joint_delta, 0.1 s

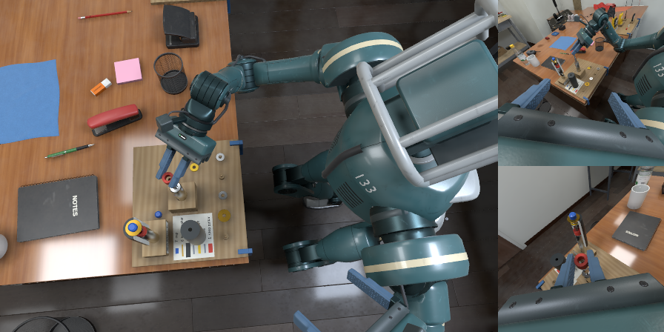R joints 56 19 -31 115 -126 89 12, 507 -25 217, 54 61 -58, 75 -67 0, 24. L joints 37 79 38 130 -48 89 -11, 247 248 378, 53 -68 -51, -85 -39 -36, 110. Torso joints 252. Base. Camera 371 208 952, -5 -31 -95, -99 13 1

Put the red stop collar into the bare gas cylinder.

R477507494507490482494495 B500500500
